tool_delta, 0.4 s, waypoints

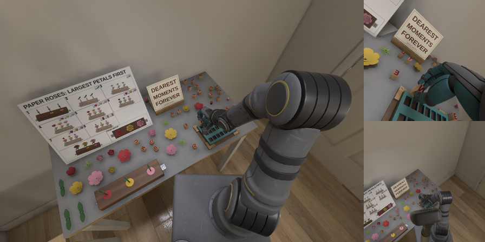R 94 655 422, -12 99 7, -33 -11 94, 15, tips 13 25 104, 20 54 105, 5 52 106. Base. Head 1 57. Camera 738, 0 84 54, 100 0 0

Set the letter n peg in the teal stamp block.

R445466497498509481485t501515495i499494498m499492496 B500500500
